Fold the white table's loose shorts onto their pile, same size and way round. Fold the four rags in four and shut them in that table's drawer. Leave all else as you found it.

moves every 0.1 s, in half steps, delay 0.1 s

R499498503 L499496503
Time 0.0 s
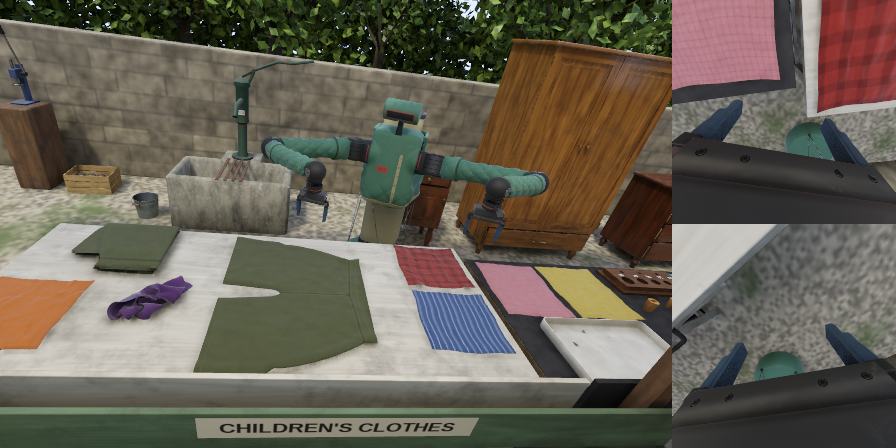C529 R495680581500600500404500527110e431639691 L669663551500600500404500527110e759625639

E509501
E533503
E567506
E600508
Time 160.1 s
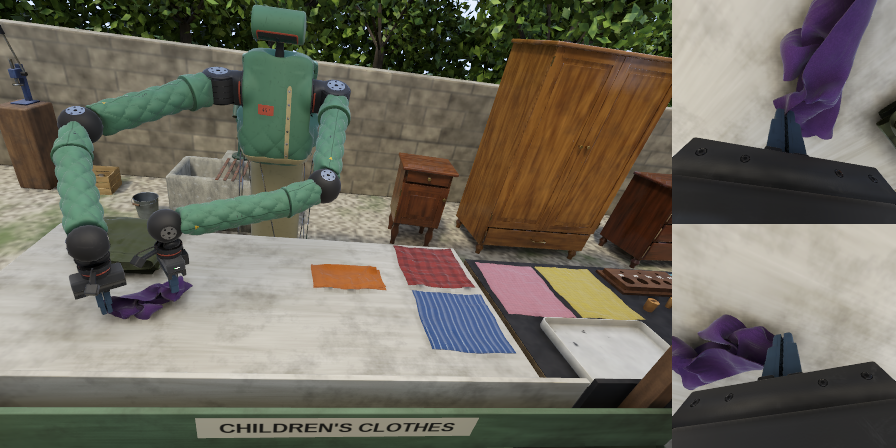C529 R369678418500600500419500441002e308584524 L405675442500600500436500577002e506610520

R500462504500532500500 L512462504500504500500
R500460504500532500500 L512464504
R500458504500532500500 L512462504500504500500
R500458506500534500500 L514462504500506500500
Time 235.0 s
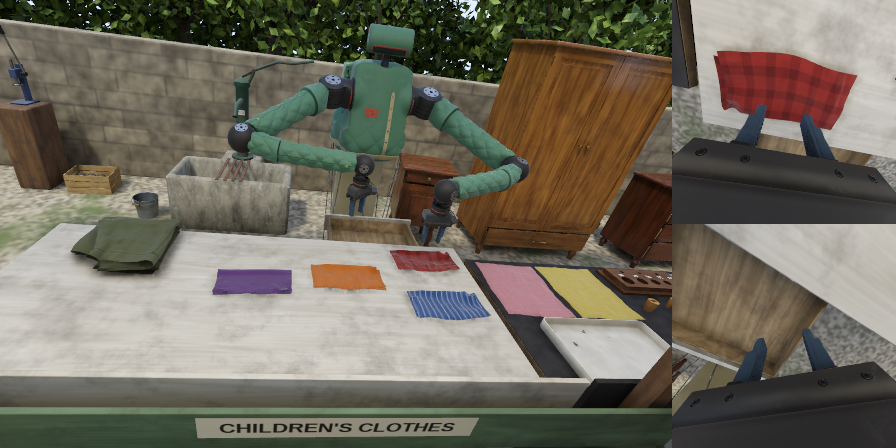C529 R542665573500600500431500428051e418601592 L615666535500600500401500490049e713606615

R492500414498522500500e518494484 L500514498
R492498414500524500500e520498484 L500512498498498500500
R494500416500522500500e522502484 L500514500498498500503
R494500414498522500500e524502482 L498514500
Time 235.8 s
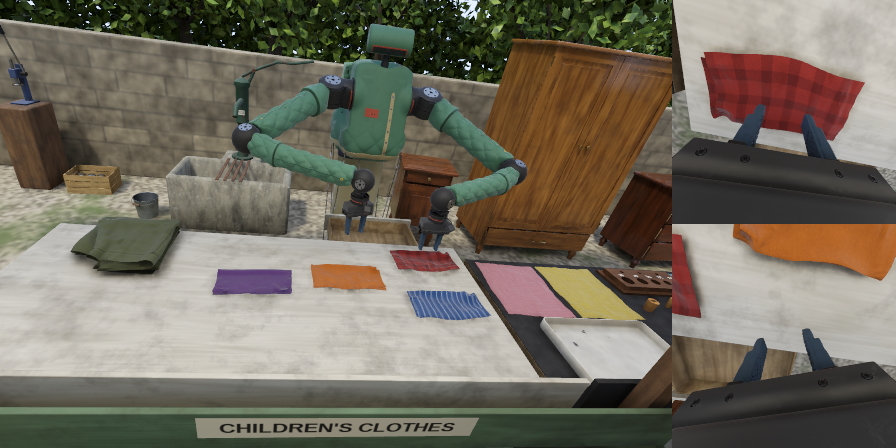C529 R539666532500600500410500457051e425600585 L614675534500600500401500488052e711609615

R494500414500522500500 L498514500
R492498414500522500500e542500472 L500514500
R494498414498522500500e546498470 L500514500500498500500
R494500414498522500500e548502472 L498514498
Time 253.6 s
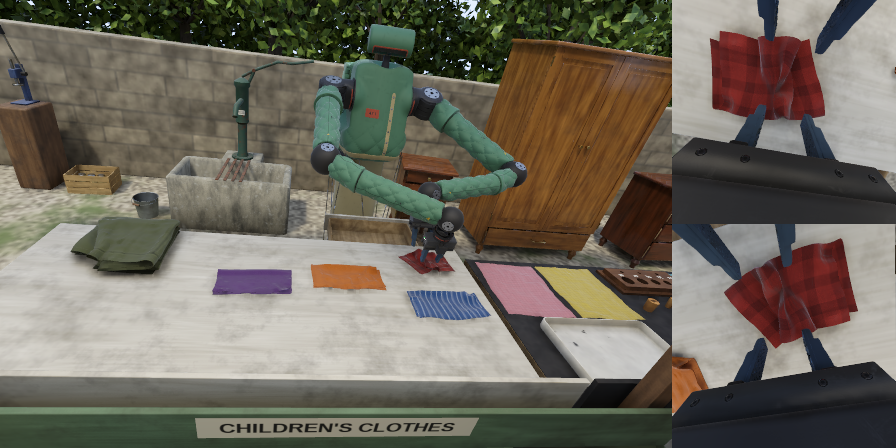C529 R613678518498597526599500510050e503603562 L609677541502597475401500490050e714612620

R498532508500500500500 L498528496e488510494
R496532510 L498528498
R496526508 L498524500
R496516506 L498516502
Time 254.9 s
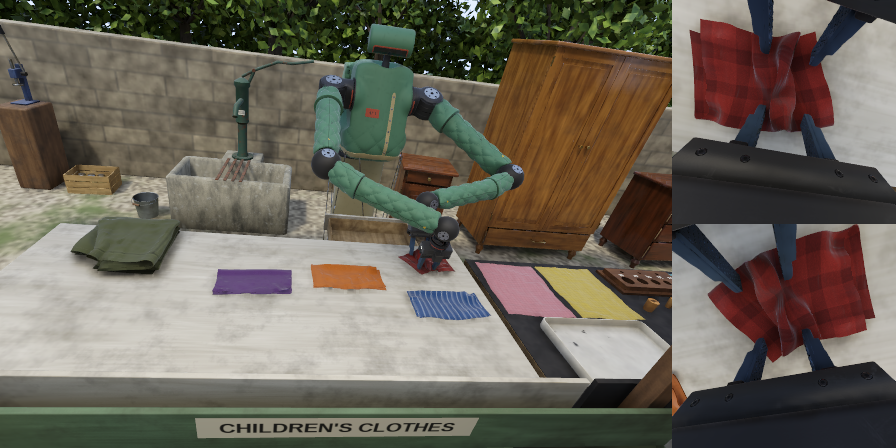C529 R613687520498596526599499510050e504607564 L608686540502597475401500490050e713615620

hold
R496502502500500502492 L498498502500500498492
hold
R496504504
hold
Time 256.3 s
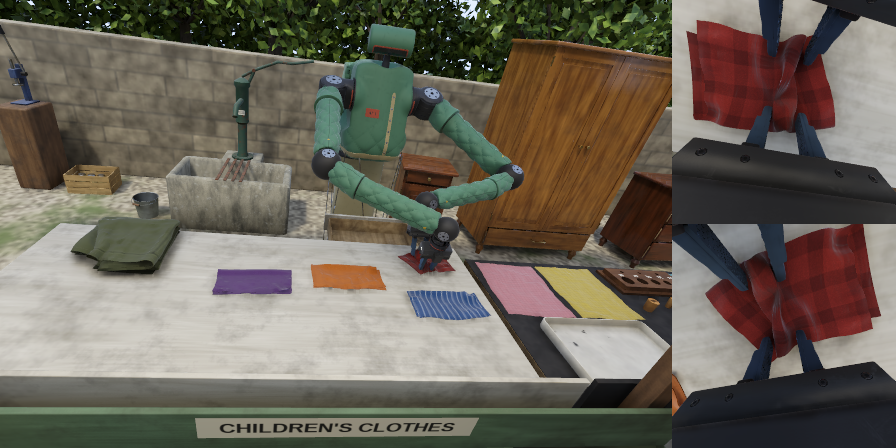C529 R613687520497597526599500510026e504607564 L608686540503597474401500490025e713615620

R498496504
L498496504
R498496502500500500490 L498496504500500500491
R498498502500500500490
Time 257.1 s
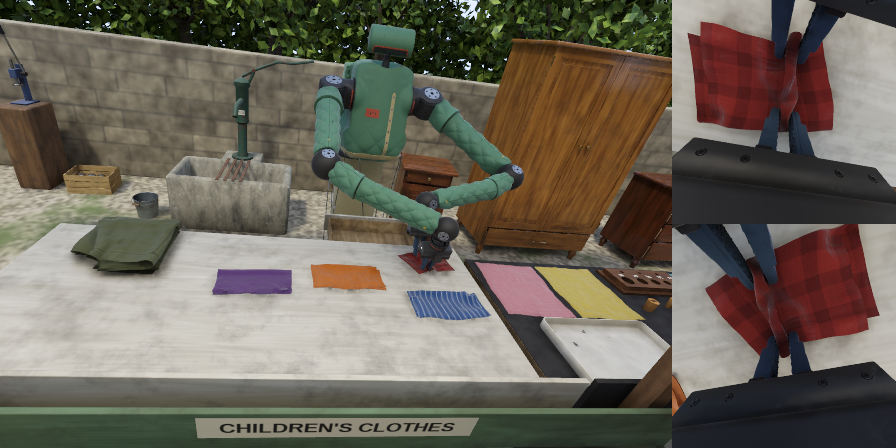C529 R613687521497596526599500510016e504607564 L608686540503597474401500490018e713615620

R498496502500500500492 L498498502500500500491
R498496502500500500492 L498498502500500500491
R498496502500500500494 L498496502500500500493
R498498502500500498494
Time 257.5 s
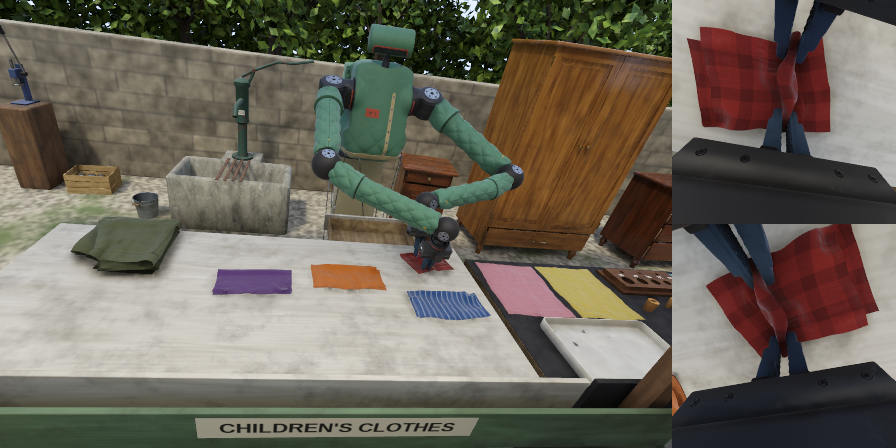C529 R613687521497596526599500510005e504607564 L608686540502597474401500490006e713615620

hold
hold
hold
R498498502498500500490
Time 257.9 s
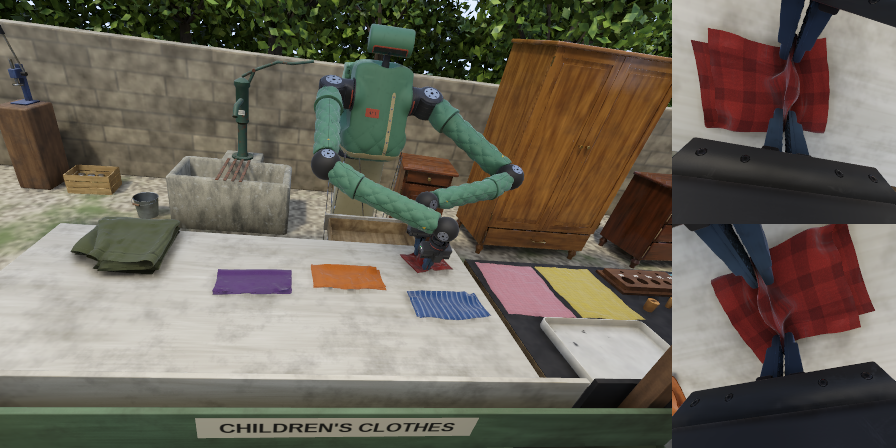C529 R613687521498596526599499510005e503608564 L608686540502597474401500490006e713615620

Re518498500
R498498504500500500500
hold
R498498502
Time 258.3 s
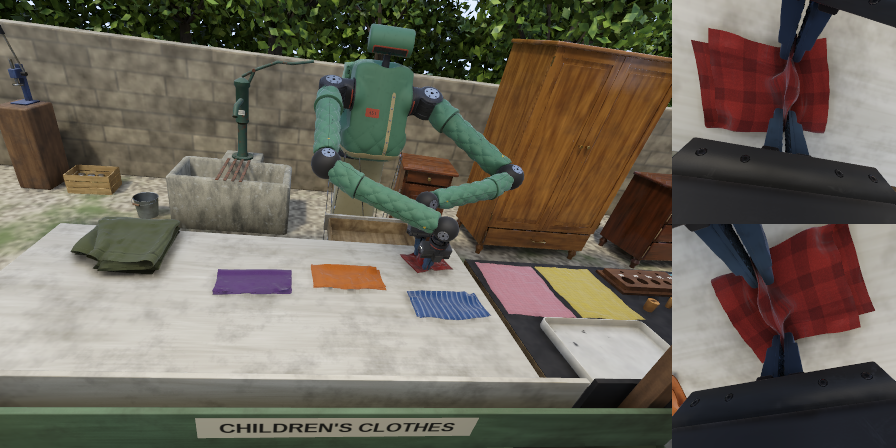C529 R613687521498597526599500510004e503606564 L608686540502597474401500490006e713615620

hold
hold
hold
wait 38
R498480502500498500500 L498484502500498500500
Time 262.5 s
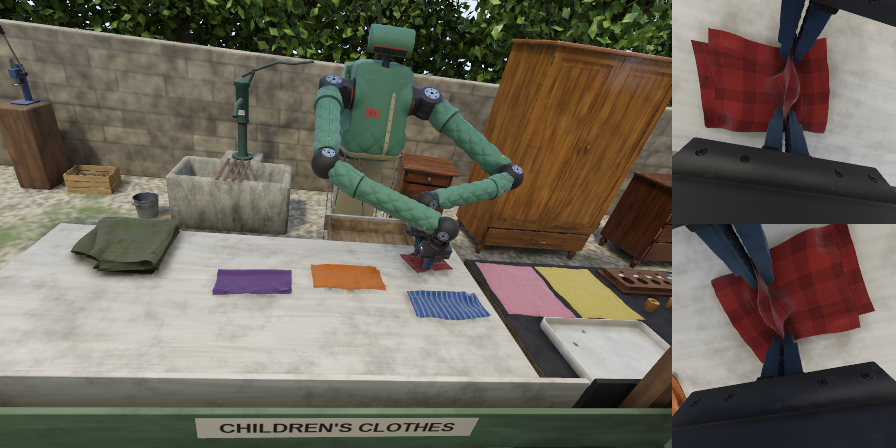C529 R613687521498596526599500510004e504607564 L608686540502597474401500490006e713615620

R498462500500496500500 L498466502500496500500
R496446498500494500500 L500452502500494498495
R494436500 L502442504500494498500
R492426500500506500500e500470490 L500432506500504500500e508470490
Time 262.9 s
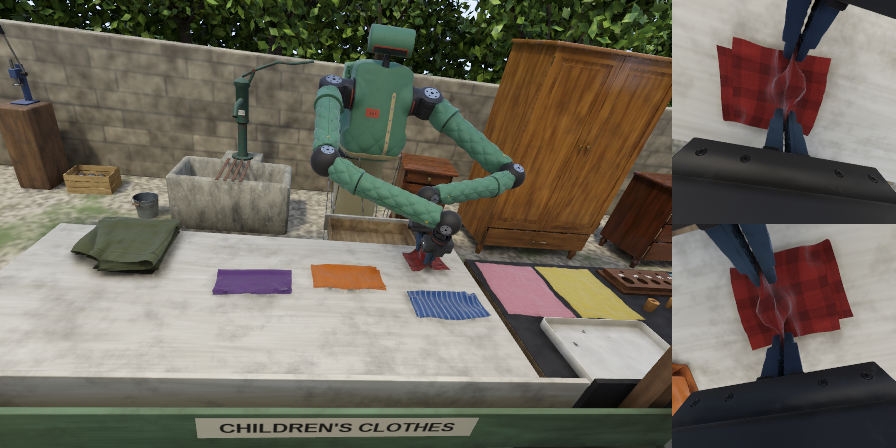C529 R612677520497596526599500513004e502602562 L609677540504597475401500486004e714612620

R490424500500516500500e492470490 L500426506500516500500
R484422500500524500500e484474492 L502426506500524500500
R480424502500528500500e476480496 L502426506500528500500
R476432502500530500500e476482496 L500432508500530500500
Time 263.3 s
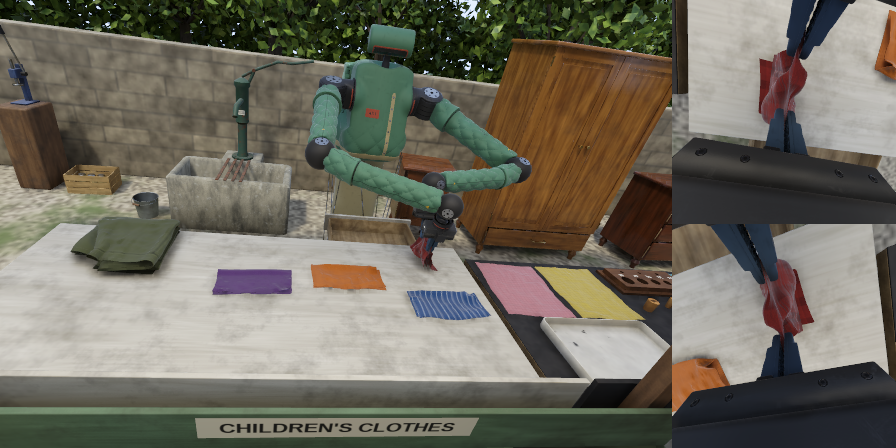C529 R610663520500597526600500500004e497596561 L609664541500597474400500499004e717606619

R476448502500530500500 L500448508502530500500
R478464502500530500500 L502464506502532500500
R478476504500532500500 L504476504500532500500
R480484506500534500500 L504484502500532500500
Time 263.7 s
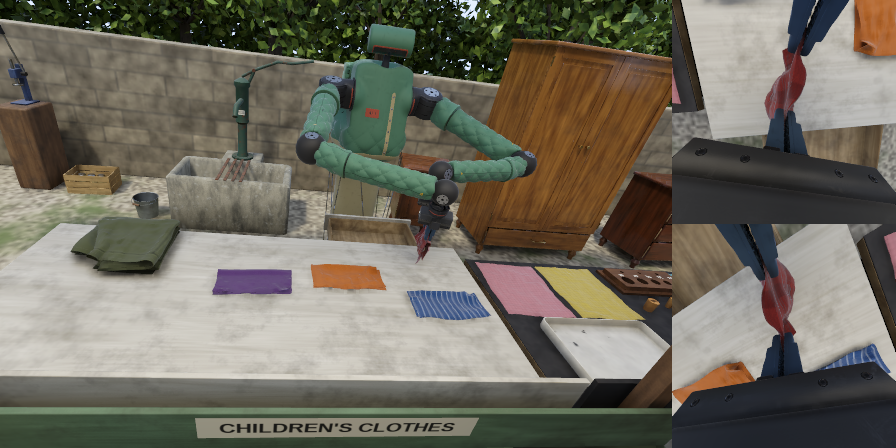C529 R606654521505597525598500478004e488593560 L610654542494597475403500523004e721599620

R478486508500534500500 L504486502500532500500
R476486512500534500500 L504486502500534500500
R476488514500534498500e470506506 L502486504500534500500
R478490516500534498500e472506506 L502490504500532498500
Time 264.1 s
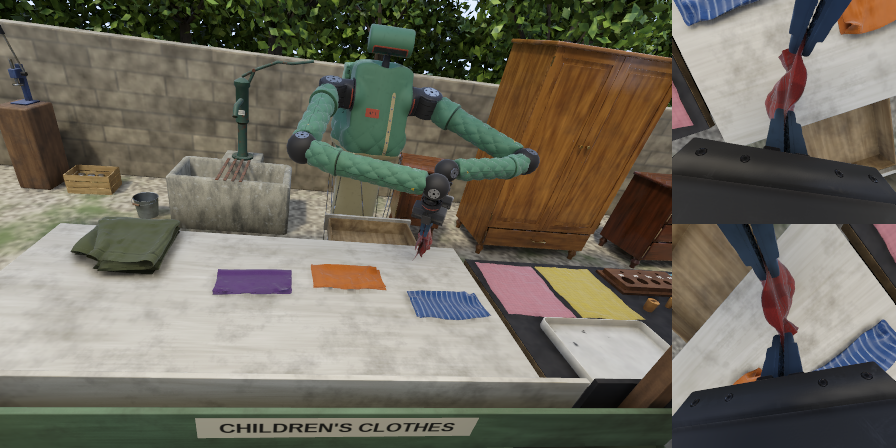C529 R601651523513597523588500452004e477593562 L611651542487597477413500549004e724595623

R478492516500534500500e476508506 L504492502500532498500
R480494516500534500500e474510508 L502494502500534500500
R480494514500534500500 L500494502500534500500
R482496516500534500500 L500496502500532500500
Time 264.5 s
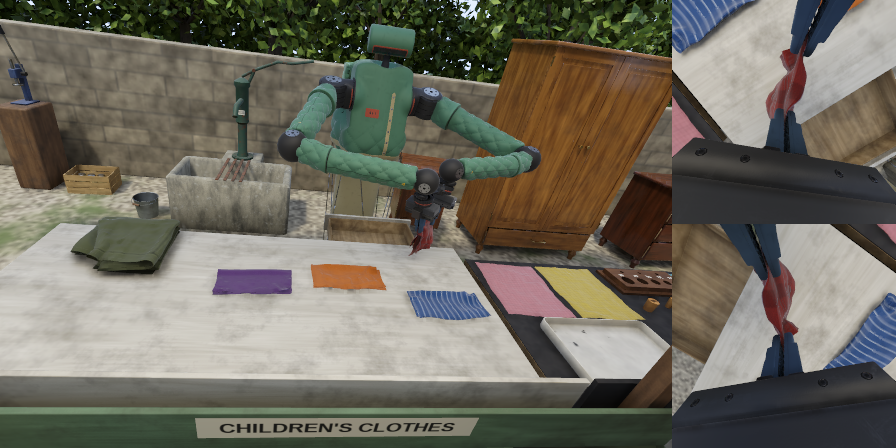C529 R597649526518597519573500431004e469594564 L612650542482597481427500569004e726593624

R482498516500534500500 L500496500500532500500
R482500516500534500500 L498498500500534500500e494494490
R482500516500534500500 L498498498500534498500
R484498518500534500500 L498498498500534498500
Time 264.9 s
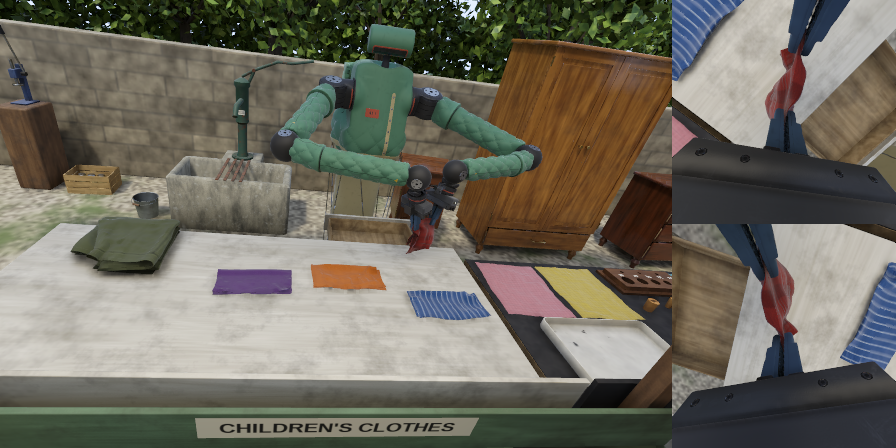C529 R594649529521597514556500417004e464595565 L612650541478596485444500583004e726592624

R484498518502534500500 L498498498502532500500
R484500518500534500500e482506508 L498496496500532500500
R486498520500532500500 L496496496500534500500
R486496520500534500500 L496498494500534500500
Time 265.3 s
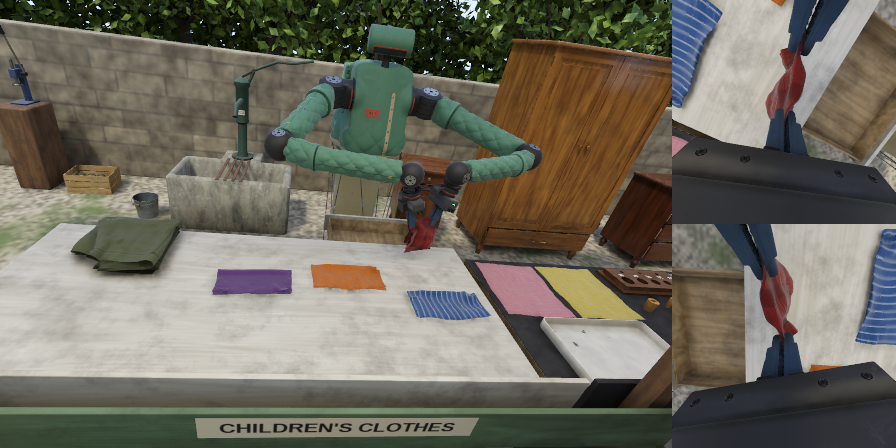C529 R591650533524597509534500406004e458596567 L612650540475597491466500594004e725591623

R486498520500532500500 L496498494500532500500
R488498516500526500500 L496496496500526498500
R492498514500520500500 L498496496500518498500
L498496500500510500500
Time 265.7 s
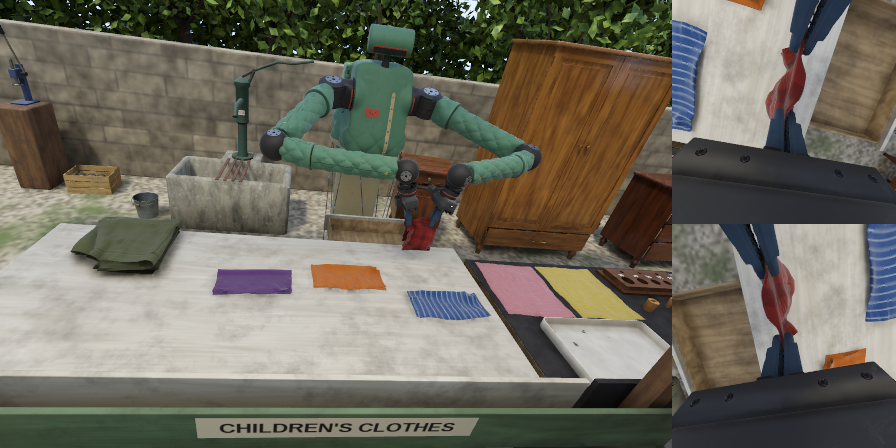C529 R589650536526597503511500401004e453597569 L611650539474597497488500599004e723591620

hold
hold
hold
L498498502
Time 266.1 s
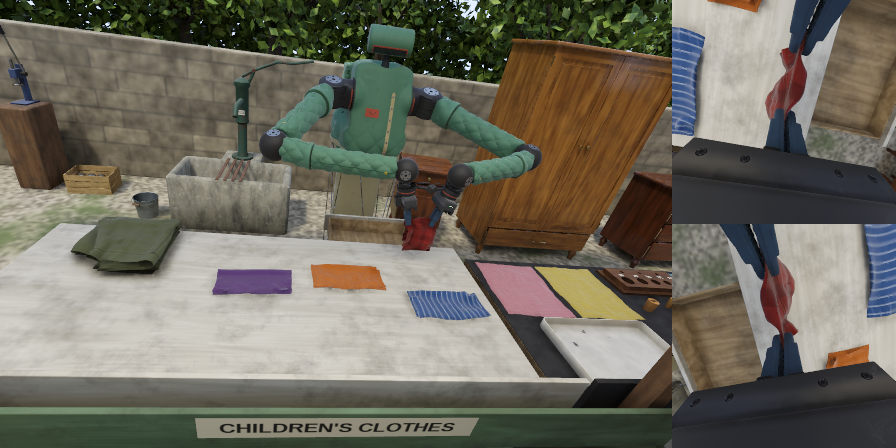C529 R589650537526597503510500401004e453597569 L611650539474596498490499600004e723591620

hold
hold
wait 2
R500498476498500500500 L502496476498498498500
R502498450496500498500 L504496450496498498500
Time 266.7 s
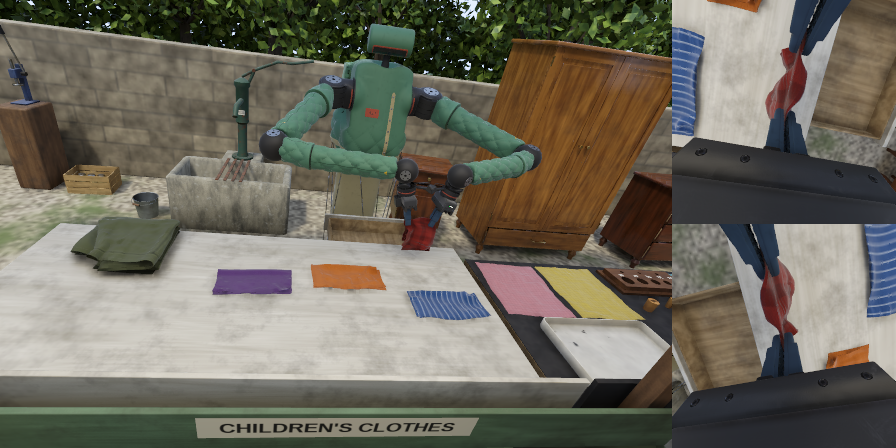C529 R589650537526597503510500401004e453597569 L611650539474596498490499600004e723591620

R504498430494500498500e528494488 L506498430494500498500e470500466
R504498424492500500500 L508500424492500498500e468498464
R504496430492500500500 L508498430492498498500
R504498438492500498500 L506498440492498498500
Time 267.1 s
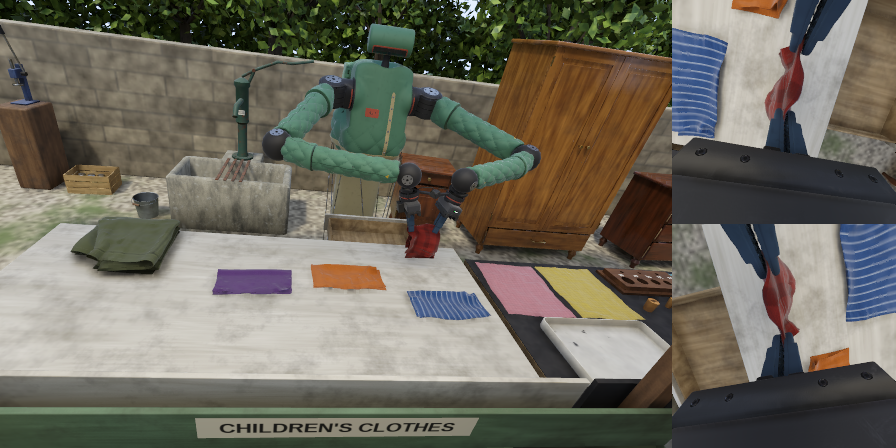C529 R591650521526596499510496401004e458595567 L613650523474596494490504599004e718590613

R502498450492500498500 L506496450490498498500
R502498462492500500500 L504498462490500498500
R500498470490500500500 L502500470492500498500
R500500478490500500500 L502502480492498498500
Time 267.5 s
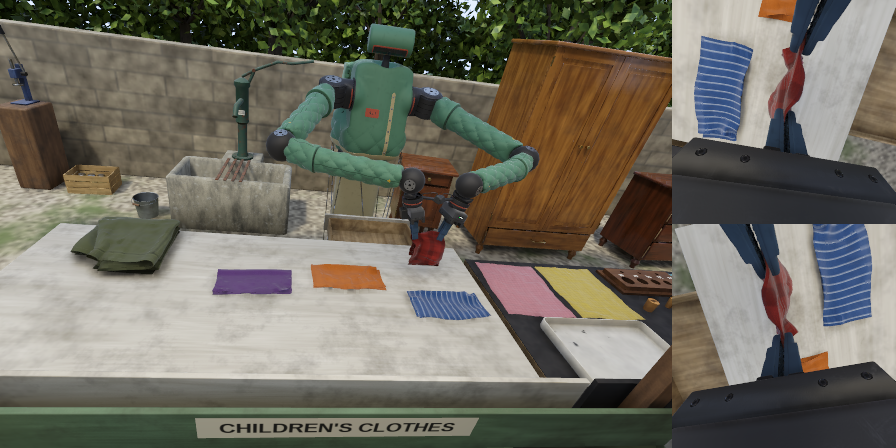C529 R592650511527596494510491401004e461595566 L614650513475596488490510599004e715591611

R498504488488500498500 L500504490488498498500
R498508500484500498500 L500508502484500498500
R494522516478500498500 L498520516478500498500
R494534530474500498500 L496534530474500496500
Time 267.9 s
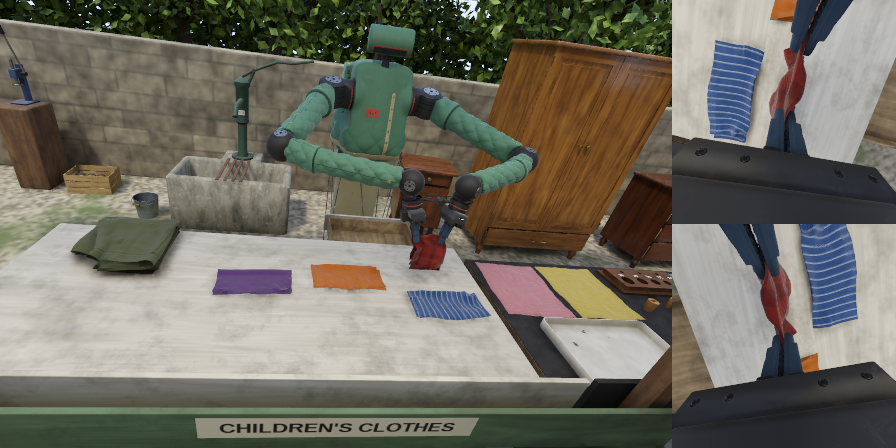C529 R592652509528595484510480402004e459596567 L614652511476595479490519598004e717593614

R494542536472500496500 L496542536472500496500e518524528
R494542538472500496500e482530516 L496542538472500498500
R494542540474498498500 L496540540474500498500
R492532538476498498500 L496534540478498496500
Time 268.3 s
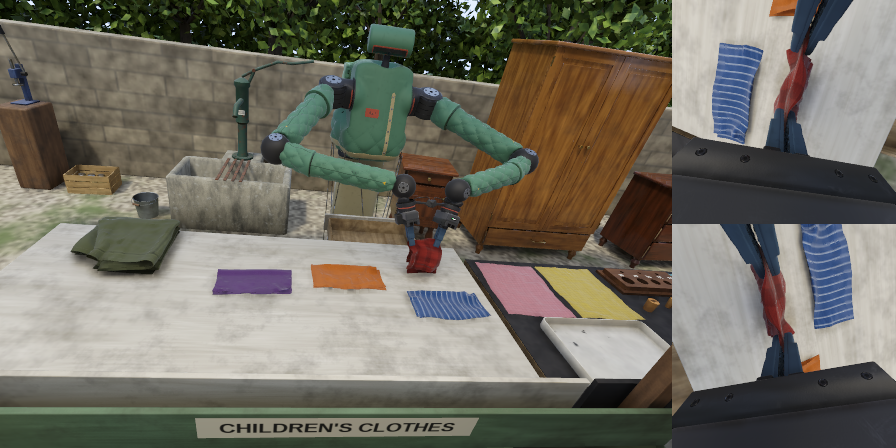C529 R591661516530589465509461408004e453602571 L613662518478589461491538592004e722598622

R492532542478500498500 L494534542478498496500
R492530542480500498500 L494530542478500498500
R494530544480500498500 L496528542480500498500
R494530542480500498500 L496530542482500498500
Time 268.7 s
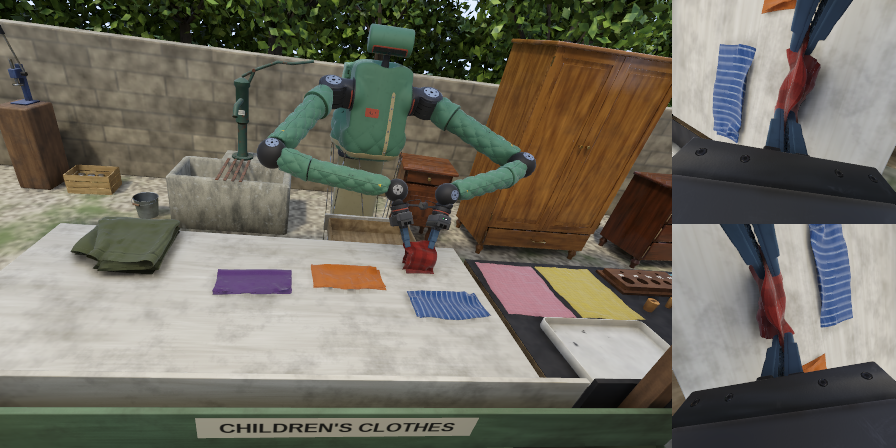C529 R590668524531583453509449415004e450608574 L612668526479583448491551585004e725603627

R494530540482500498500 L496532542482500498500
R494530540484500498500 L496530542482498498500
R492530542484500500500 L494530542484498498500
R492532542486500500500e498534518 L494530542486500498500
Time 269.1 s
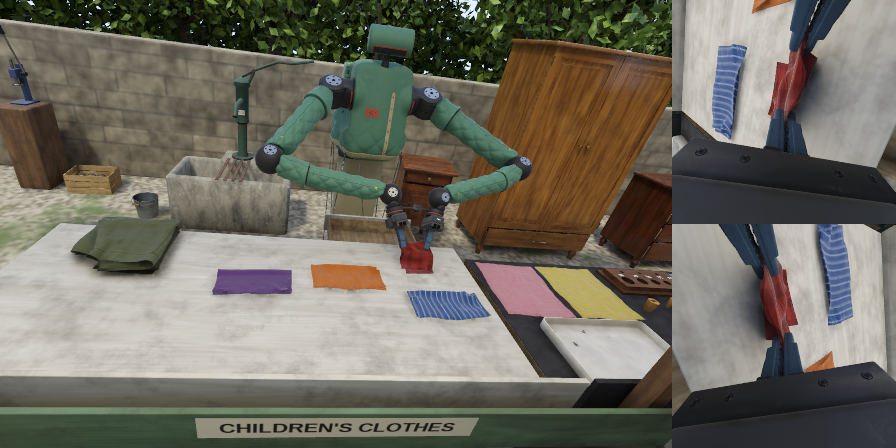C529 R590675532533575443507438422004e447616579 L612675534480576438492562578004e727610635

R494530540488500498500e498530516 L496528540488500498500
R494530542490500498500 L496530542490500498500
R494522534492500500500 L496524534492498498500
R496516526 L496516524494498500500
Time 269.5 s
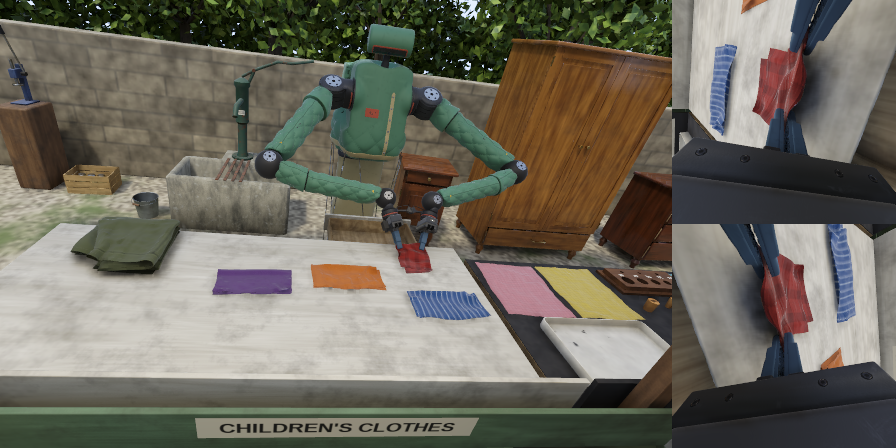C529 R588682542533569436507430429004e446624584 L610683544481570431493569572004e728618643

R496508514498500500500 L498506512
L500500506
hold
hold
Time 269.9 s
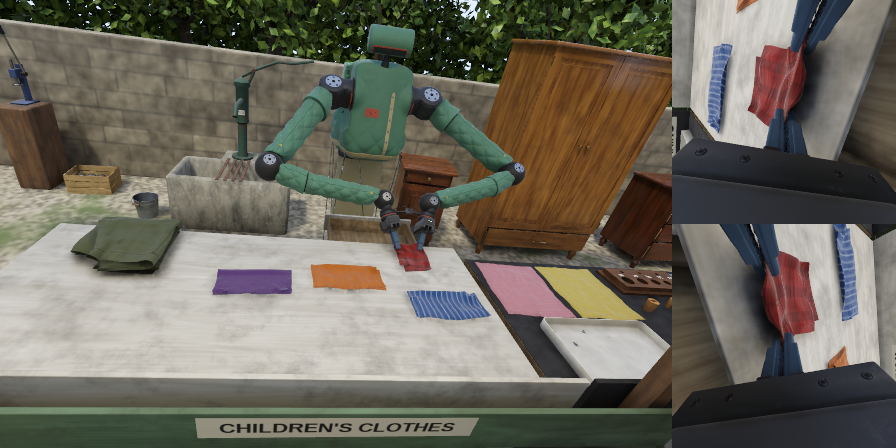C529 R588684544533568435507429430004e446626585 L610684546481568430493571570004e728619644

R498496502500500500516 L500496502500500498517
hold
hold
R498496502
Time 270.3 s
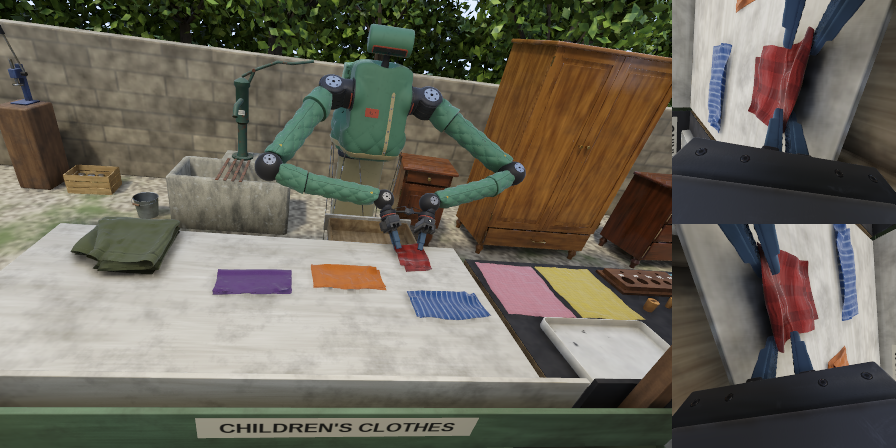C529 R588684544533568435507429429020e446626585 L611684546482569430493571571021e728619644

L496496500
hold
hold
hold
R492484516500500500503 L502484520e506490502
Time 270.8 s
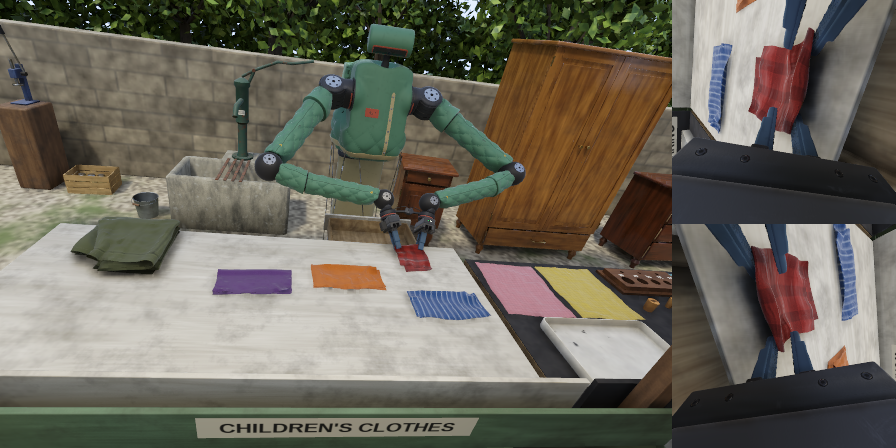C529 R588684544533568435507429429020e446626585 L610684546482569430493571571021e728619644

R484472532500500500504 L506470536500500500503e516482512
R480462536 L508462540e518480516
R482460532 L508460534502500500505e516478510
R490462512512500502500 L504462512512500502500
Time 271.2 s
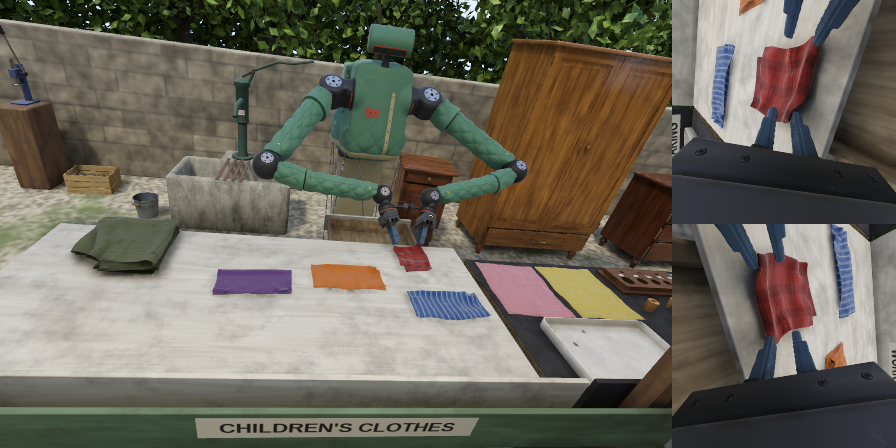C529 R585678550533568435507429429024e442623586 L612678553482569430493570571026e732614648

R500466490526500504504 L500466490524500502500
R506468470532500504500 L498468470532500502500
R508472462532500502500 L496472460534500504503
R508472456532500502500 L496472454532500504500
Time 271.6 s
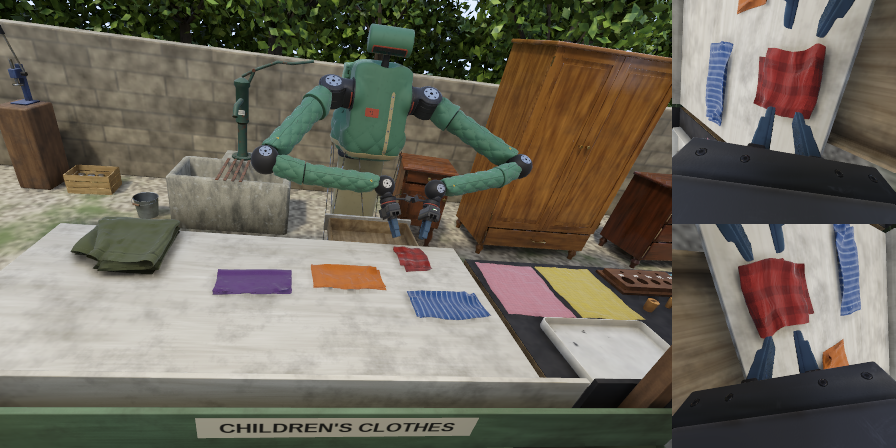C529 R585672547531580448508444418028e443615581 L612672549480580443492556582029e731606639

R508474452532500502503e526452466 L498474452532500504500
R508480450532500504500e530460468 L500480450532500502500
R506486448532500504500 L500488448532500502503
R506494448532500506500 L502496448532500500500
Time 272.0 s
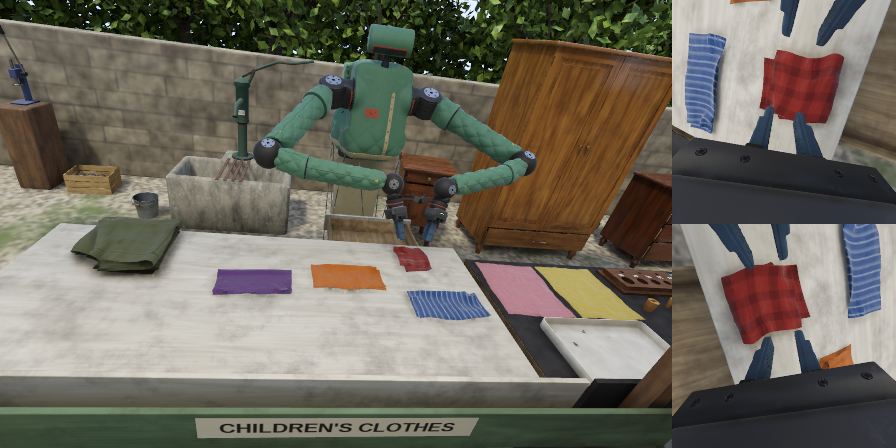C529 R588668536529590469509465407031e448607575 L612668538478591464491535593032e726600628

R504500446532500506503 L504502446532500498500
R504508444532502508500 L504506442532498498500
R504512444530502508500 L504510444532498498500e444498436
R504508452522500506500 L504508454524500498500e448498444
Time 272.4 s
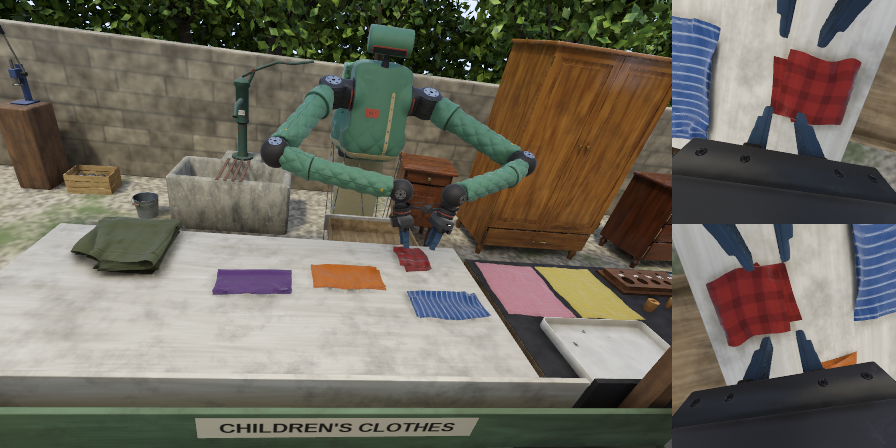C529 R589669523524597492510489401034e459604570 L614669525479597487490511599032e717598616

R500506466516500504500 L502506468516500498503
R500502486 L500504484
R498498498 L498498496502500500500
hold
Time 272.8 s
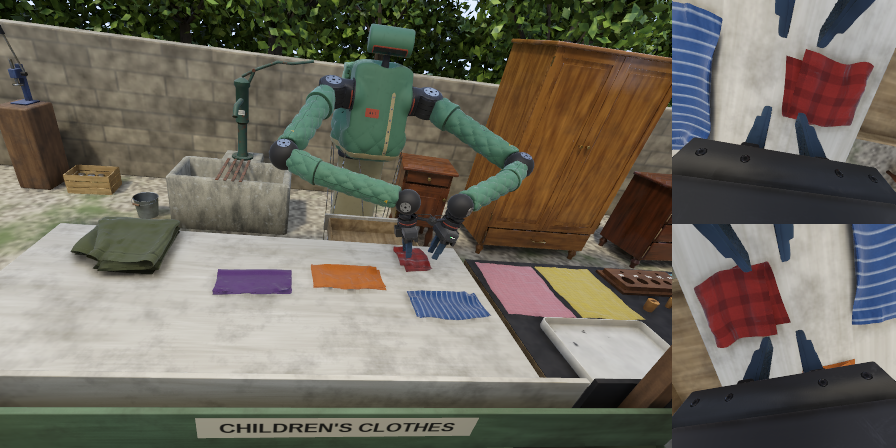C529 R590671517521598502510500401034e463604568 L615671519479598498490500600035e713598611

hold
hold
hold
hold
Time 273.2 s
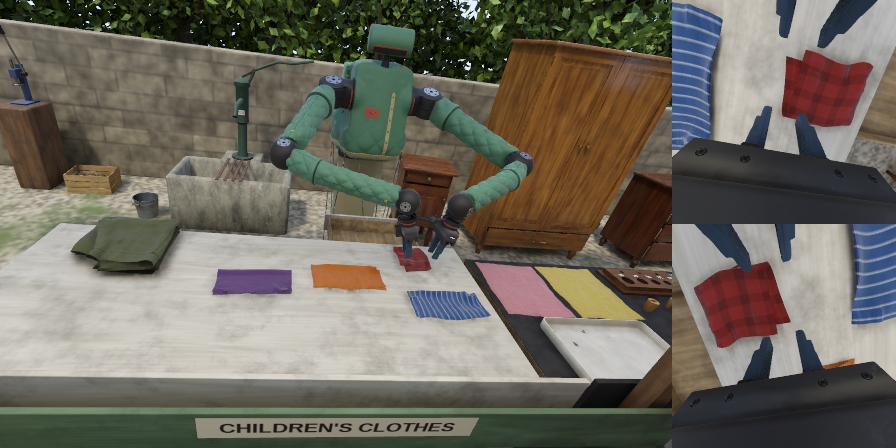C529 R590671517521598502510500401034e463604568 L614671519479598498490500600035e713598611

R512516514502500500500 L500516516502500500497
R526536524504500500500 L502534528504500502496
R534546530506500498500 L504544534504500502500
R530540526 L504540532504500502500
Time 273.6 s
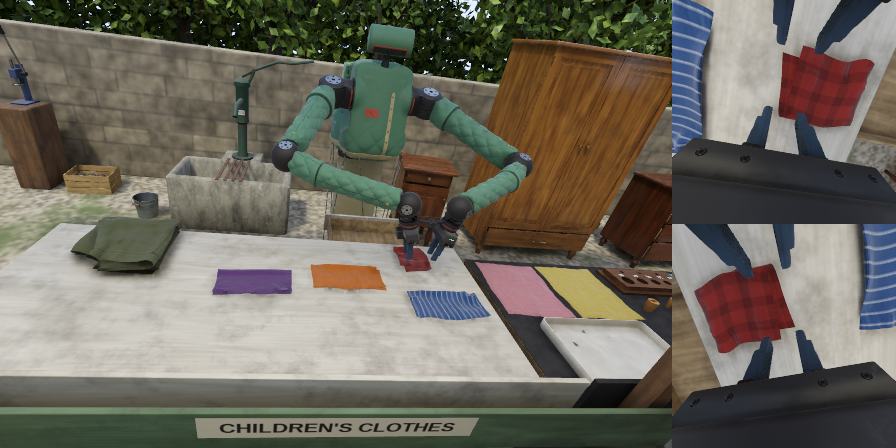C529 R593675519521598503510501401034e466607568 L615675522478598499490498599031e713600613

R518524518502500498500 L500524520
hold
hold
hold
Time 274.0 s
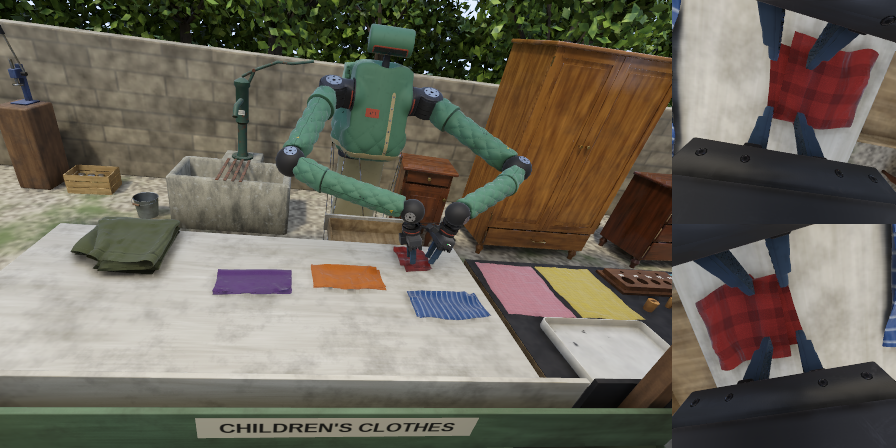C529 R597681522522597506510503401034e469611569 L615681526477597501490497599031e714603615

hold
L500498502
R500498502
L500498502
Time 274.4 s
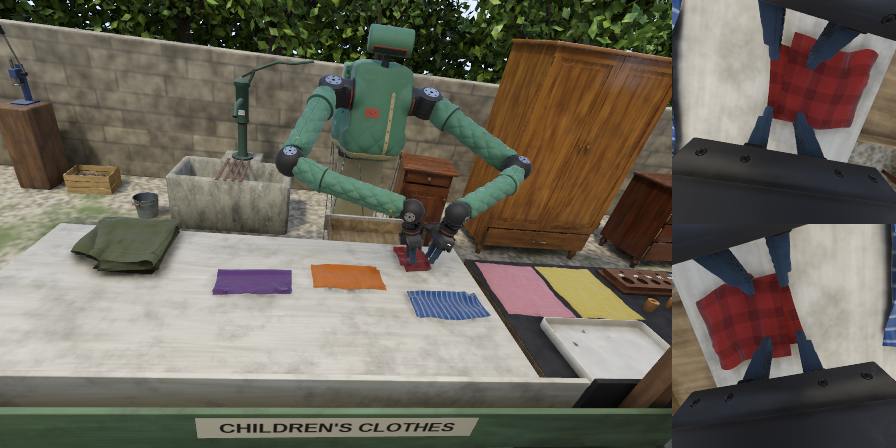C529 R597681522522597506510503401034e469611569 L615681526477597501490497599031e714603615

L500498502
hold
hold
R498504502 L498502502
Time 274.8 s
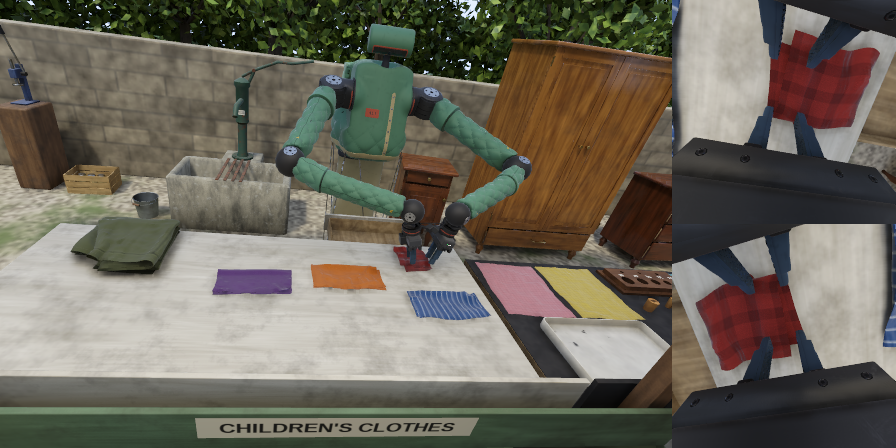C529 R597681522522597506510503401034e469611569 L616681526477597501490497599031e714603615

R498510502e514504498 L496510502
R496518502 L496516504
R496520500 L496520504
R496524502 L496522502
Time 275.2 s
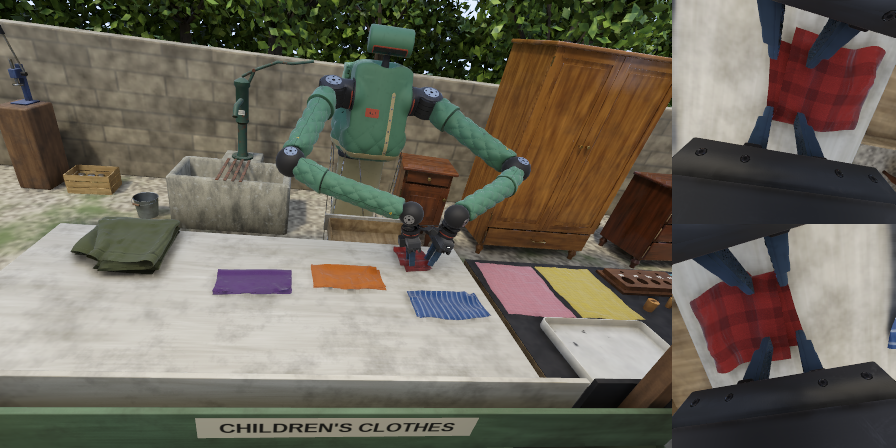C529 R597684522522597506510503401034e469611569 L616684526477597501490497599031e714604615

R498522502 L496522502e484512490
R498518502 L498516502
R498510502 L498510502
L500506502500500500497
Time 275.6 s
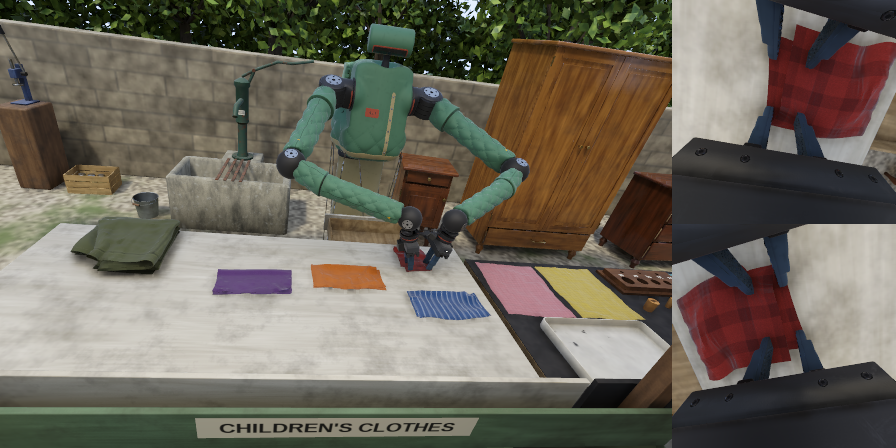C529 R597688522523597506510504401034e470614570 L615689526477597501490497599031e713606615

L500506502500500500496
L498506502500500500490
R498508502
L500506500500500498508
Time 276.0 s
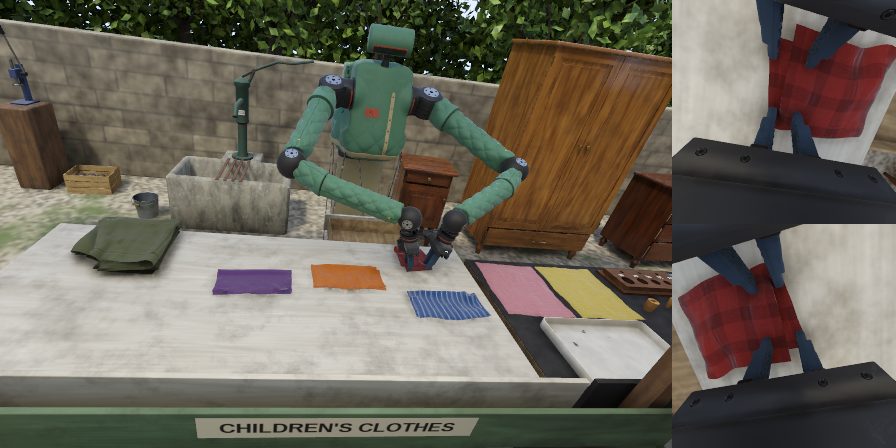C529 R597688522523597506510504401034e470614570 L615689526477597502490496599022e713606615

hold
L498506502498500500500
hold
hold
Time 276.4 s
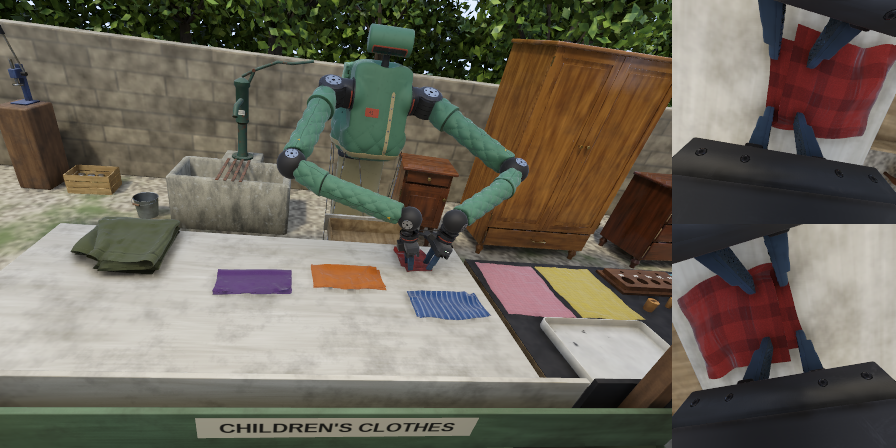C529 R597688522522597506510504401034e470614570 L615689526477597501490497599029e713606615

R498508502498500500493 L498506504500500500494
hold
hold
hold
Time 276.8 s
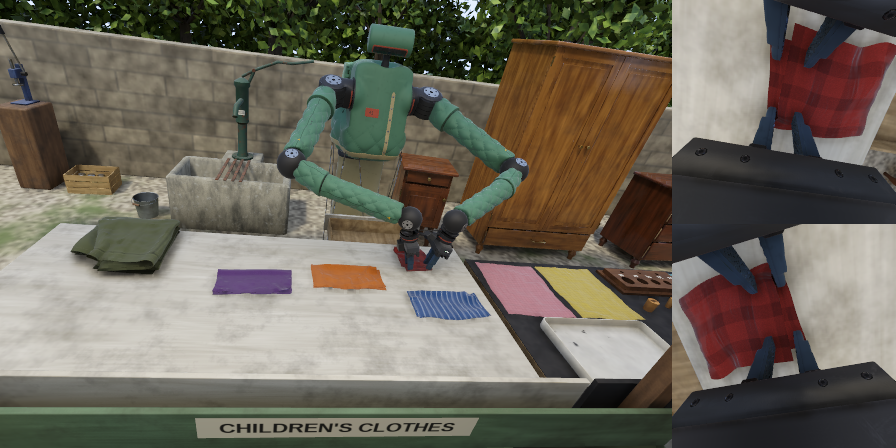C529 R597688522522597506510504401027e470614570 L615689526477597501490496599023e713606615

R498508500498500500496 L498506502500500498495
L498504502
R498506500498500500493 L498504502498500500493
hold
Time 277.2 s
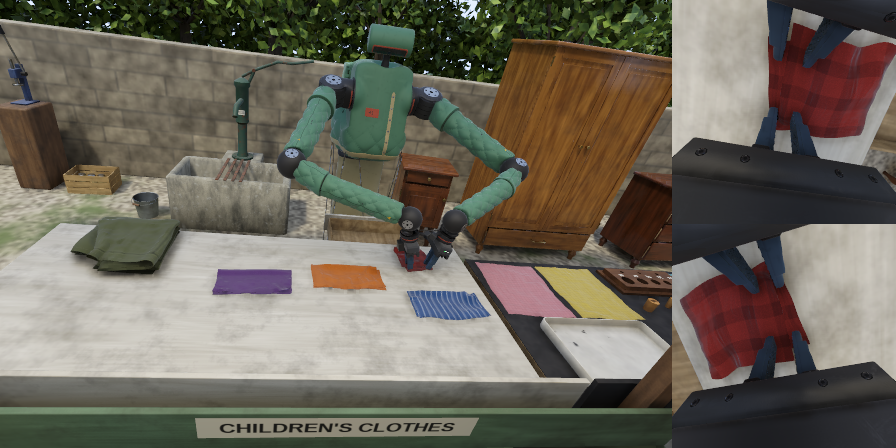C529 R597688522522597506510504401018e470614570 L615689526477597502490496599014e712606614

hold
R498506502498500500495 L498502504500500500493
L498502504500500500493
L500502502500500498495
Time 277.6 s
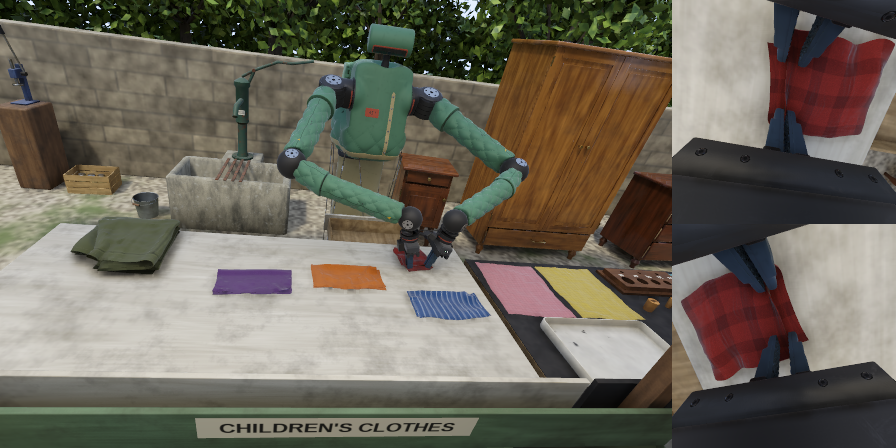C529 R597688522522597506510504401014e470614570 L615689526477597501490496599004e713606615

hold
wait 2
R498506502500500500493
R498506502500500500493
R498504502498500500493
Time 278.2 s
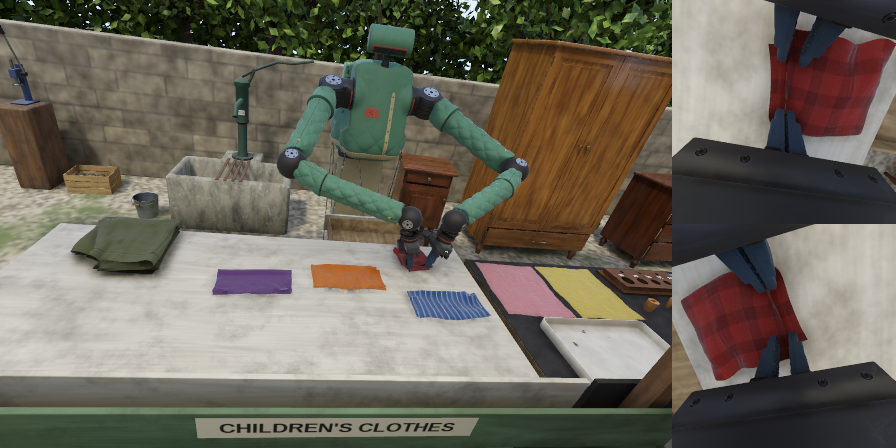C529 R597688522522597506510504401014e470614570 L615689526477597501490496599002e713606615

R498504502498500500495
hold
hold
hold
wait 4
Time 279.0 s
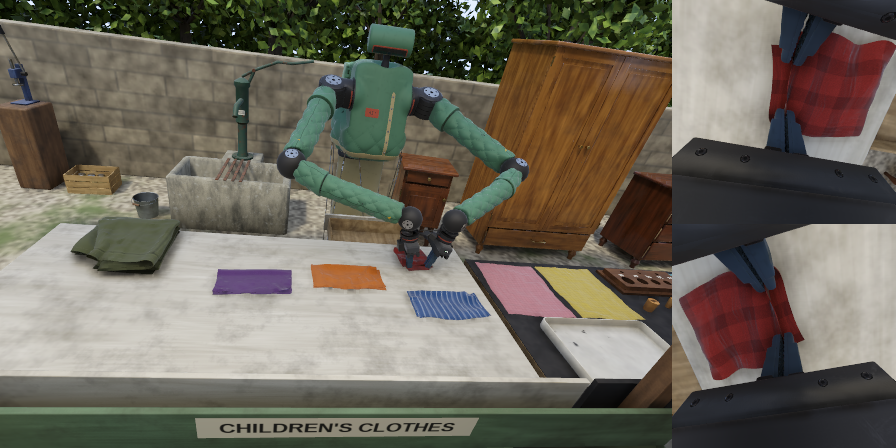C529 R597688522522597506510503401004e470614570 L615689526477597501490496599002e713606615

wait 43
R498494506 L498492506
R498480508 L498478508
R498466512 L498464510
R496456514 L498456514
R496456518 L496454520
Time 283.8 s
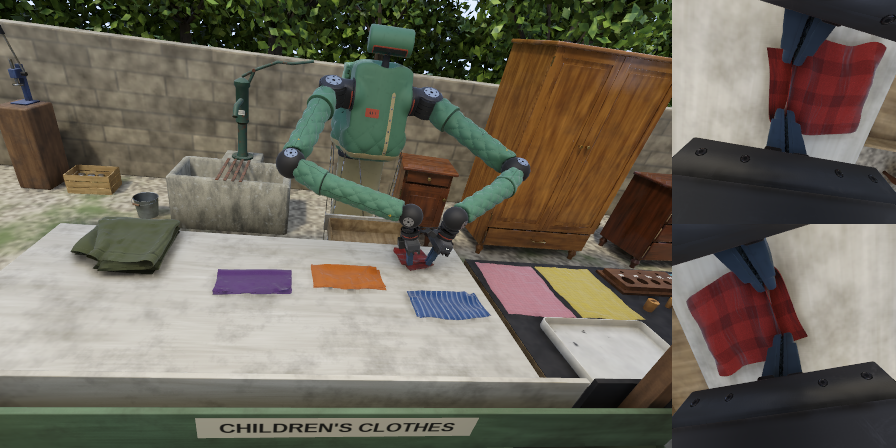C529 R597685523522597506510504401002e469612570 L615685527478597501490496599002e714605615

R496456522 L496456522
R496460524 L496460524
R496462526e498486494 L496462526e506486500
R496470524 L496470522e504488498
